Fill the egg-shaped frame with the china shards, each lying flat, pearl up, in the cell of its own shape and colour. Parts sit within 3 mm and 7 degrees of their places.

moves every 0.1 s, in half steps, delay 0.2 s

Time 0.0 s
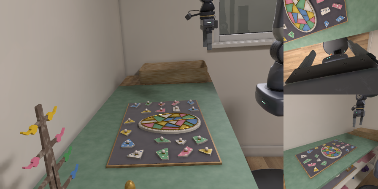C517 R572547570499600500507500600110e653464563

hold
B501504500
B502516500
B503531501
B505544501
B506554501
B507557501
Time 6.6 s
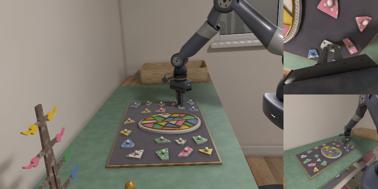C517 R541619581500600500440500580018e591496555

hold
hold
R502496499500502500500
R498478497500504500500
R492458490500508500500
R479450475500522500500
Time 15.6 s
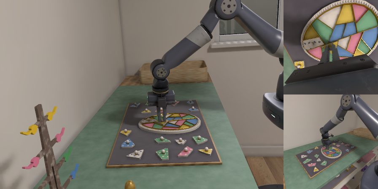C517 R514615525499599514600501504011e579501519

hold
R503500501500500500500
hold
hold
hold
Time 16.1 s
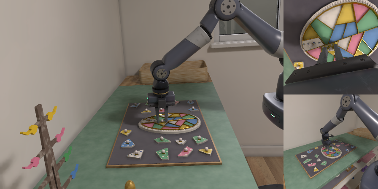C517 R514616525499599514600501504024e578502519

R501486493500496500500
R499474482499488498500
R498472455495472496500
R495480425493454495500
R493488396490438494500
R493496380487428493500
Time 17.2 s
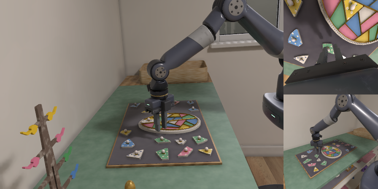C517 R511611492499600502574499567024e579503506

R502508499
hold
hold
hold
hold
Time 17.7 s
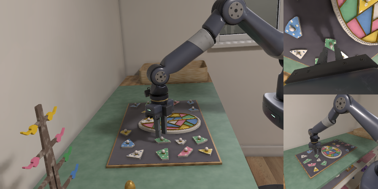C517 R511614488499600500569501573024e578505504

hold
R502498503
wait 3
R501512502500498500500
R501524502
R503522501
R503510501500500500476
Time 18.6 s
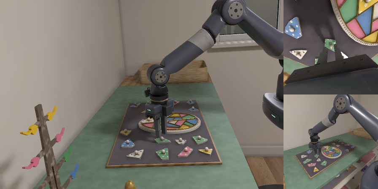C517 R511615488499600500568501573024e578506504

R503504501
R501500502
hold
hold
hold
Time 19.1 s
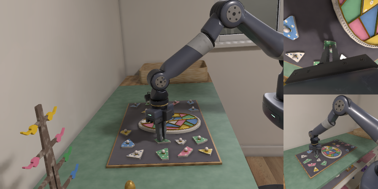C517 R511619488499600500568500573011e577508504

R502496503
R502478503500494500500
R502456508500484500500
R500448516500464500500
R499458528500442500500
R498472533500426500500
R500486537499418498500
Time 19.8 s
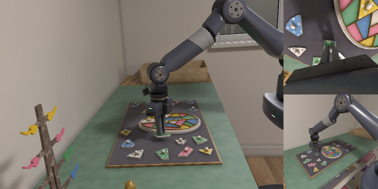C517 R511612490500600500557500582011e579504505

R499494539500412500500
R498498538498412501500
R498498538500412500500
R499498539500412500500
R498498538500414500500
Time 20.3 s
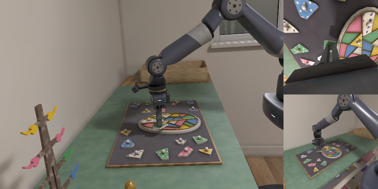C517 R510608500500600500483500599011e579502511

R498498538500414500500
R498498538500412500500
R498498538500414500500
R499502535501420502500
R500506532501430502500
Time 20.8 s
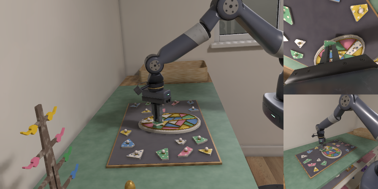C517 R509608510500600500416500554011e579502516

R500512521500454500500
R500518509500476500500
R500516504
R501510502
R503504501
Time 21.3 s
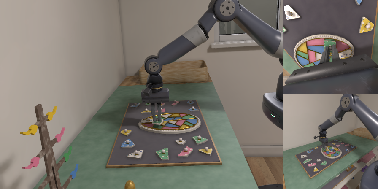C517 R508611517500600500400500506011e578503519

R503502501
hold
hold
hold
R503504501
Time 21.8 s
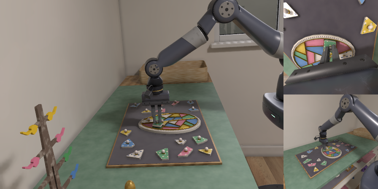C517 R508613517500600500400500504011e577504519

R503510501
R503512501
R503510501498500501500
R503506501
R501502502500500500513
hold
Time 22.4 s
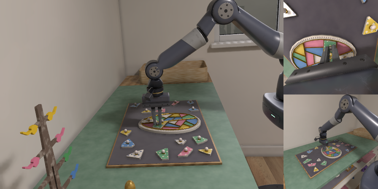C517 R509616517500600500400500504011e576505519

R502500499
hold
hold
R501498502
hold
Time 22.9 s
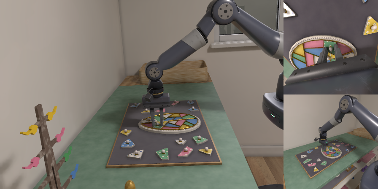C517 R509616517500600500400500504024e576506519

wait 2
R503486501
R500474500500498500500
R494472494500490500500
R483480482501480502500
R458488457504452507500
R435494433506424510500
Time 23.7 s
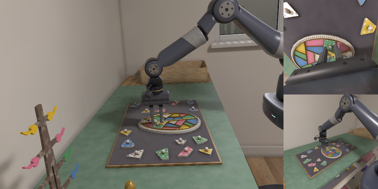C517 R508612516500600500400500501024e577504519

R418496415510404510500
R411496410513398511500
R416498414515404510500
R427500426514416508500
R452508451510444506500
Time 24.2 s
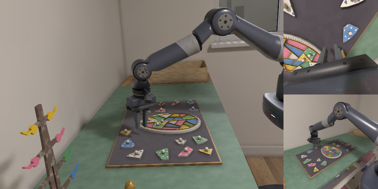C517 R489611498491599504424496435024e571517508

R478516478505472504500
R492514493
R497508499501498502500
R501504502500500500500
hold
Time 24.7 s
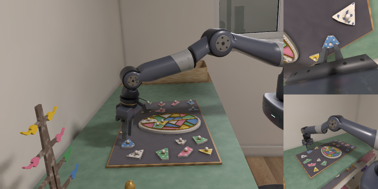C517 R478614486484598507461500408024e567532501

hold
R501510502
R501522502
R502522503
R502512503500500500476
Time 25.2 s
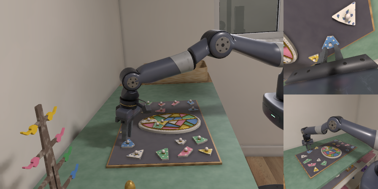C517 R478615486484598507461500408024e566534501

R501506502
hold
hold
hold
hold
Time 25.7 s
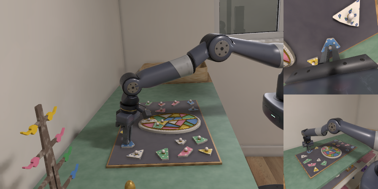C517 R478619486484598507461500408011e566536501

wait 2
R504494503
R507478505498506501500
R514460508499516503500
R532452521501538502500
R552456531502560499500
R564470540500578500500
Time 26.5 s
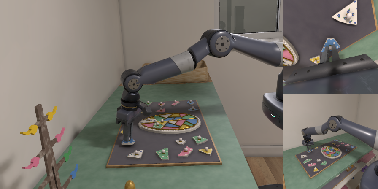C517 R479615487483598507456499410011e567531501

R573486544500588500500
R579494547499594498500
R579498547499596498500
R582498548500598500500
R586498548502604499500
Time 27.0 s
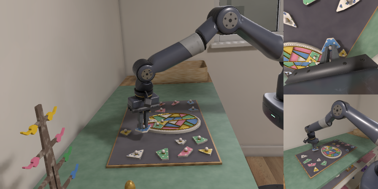C517 R496609497492598516407499463011e574512504

R586498548500604500500
R588500547499606498500
R588498547499608498500
R585498546500606500500
R587498545500606500500
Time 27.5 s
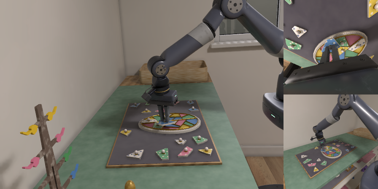C517 R519609510508599515417499555011e581500511

R583498543500604500500
R576500542500598500500
R563506536497582499500
R545514523499556498500
R523518512500528500500
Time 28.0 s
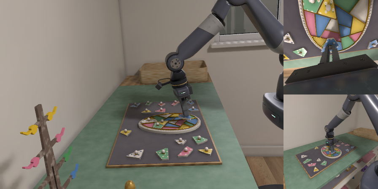C517 R541609522516599501499499600011e590489522

R509516504
R504510503500502500500
hold
R500500500500500500500
hold
